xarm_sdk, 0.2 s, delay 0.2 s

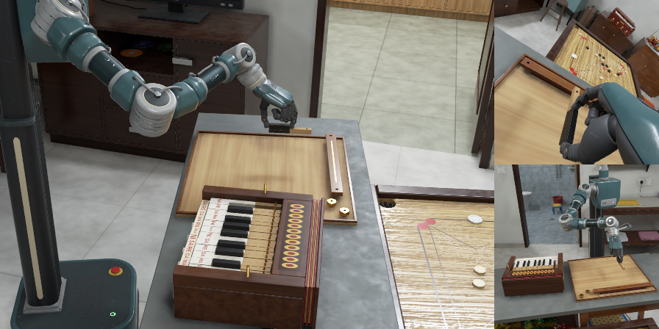R 627 -160 128, 6 3 -100, 96 -28 5, 34, tips 15 13 124, 22 81 126, 6 43 74, -10 40 66, -21 39 60. Base. Camera 311 -1855 960, 12 86 -49, 99 -12 2
arm.set_servo_cartesian([627.5, -159.5, 128.1, 177.1, -2.9, 73.9])
arm.set_gripper_position(300)
arm.move_thumb(15.3, 13.4, 124.4)
arm.move_index(22.1, 81.4, 125.9)
arm.move_middle(6.0, 43.3, 74.4)
arm.move_ring(-9.8, 40.0, 66.0)
arm.move_little(-21.4, 39.0, 59.6)
base.move(0.0, 0.0, 0.0)

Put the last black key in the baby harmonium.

arm.set_servo_cartesian([591.8, -249.7, 152.6, 177.5, -5.4, 72.5])
arm.set_gripper_position(164)
arm.move_thumb(15.9, 24.1, 123.6)
arm.move_index(21.3, 70.7, 124.8)
arm.move_middle(6.0, 43.7, 73.9)
arm.move_little(-21.2, 39.0, 59.7)
